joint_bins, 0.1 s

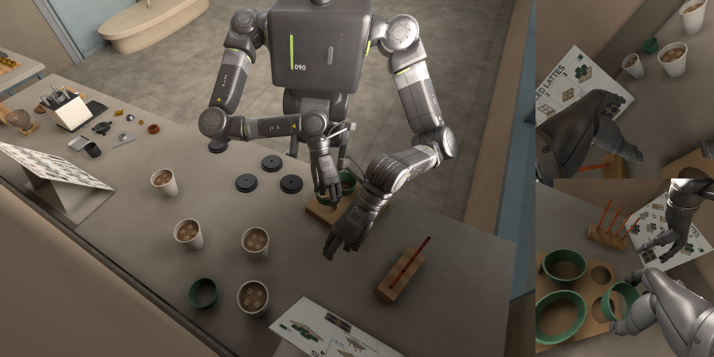R joints 59 9 -86 111 27 -85 67, 348 113 124, 0 0 -100, 87 50 0, 71, tips 15 4 124, 24 89 125, 6 90 126, -9 41 63, -21 40 57. L joints 37 31 -30 100 44 -78 5, 519 173 151, 0 0 -100, -87 49 0, 96, tips 15 9 124, 24 -103 125, 6 -103 126, -10 -41 66, -21 -39 59. Torso joints 386. Base. Camera 880 139 847, -58 -24 -78, -29 95 -9

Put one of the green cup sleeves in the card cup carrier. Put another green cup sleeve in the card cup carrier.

128 128 128 128 128 128 128 181 128 128 128 128 128 128 128 128 128 128 128 128 128 128 128 128 128 128 128 128 128 128 255 128 128 128 128 128 128 128 128 128 128 128 128 128 128 128 128 128 128 128
